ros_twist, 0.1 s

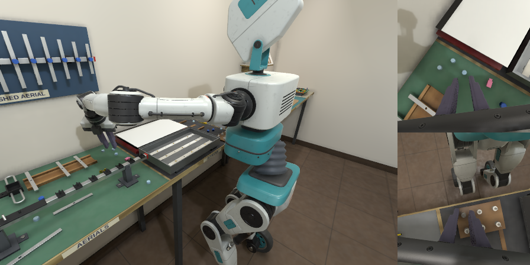R 253 -190 829, -20 7 -98, 35 94 0, 24. L 558 416 871, 24 -29 -93, -77 -64 0, 26. Base. Camera -232 754 1306, 56 -71 -42, -78 -63 3

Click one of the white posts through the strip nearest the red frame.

right_twist: {linear: {x: 0.000, y: 0.000, z: 0.000}, angular: {x: 0.00, y: 0.00, z: 0.00}}
right_gripper: {position: 0.024}
left_twist: {linear: {x: 0.000, y: 0.000, z: 0.000}, angular: {x: 0.00, y: 0.00, z: 0.00}}
left_gripper: {position: 0.026}
cmd_vel: {linear: {x: 0.000, y: 0.000}, angular: {z: 0.00}}
